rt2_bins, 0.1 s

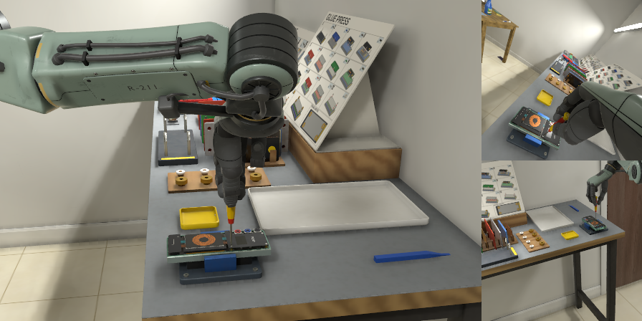R 572 -228 136, 4 12 -99, 46 88 12, 1, tips 22 45 148, 31 66 150, 8 63 149, -14 51 70. Base. Camera 245 -787 425, 49 80 -35, 85 -52 0

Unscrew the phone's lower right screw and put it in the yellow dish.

0 129 128 128 128 127 151 255 128 128 128 128 128 128 128 128 128 128 128 128 128 128 128
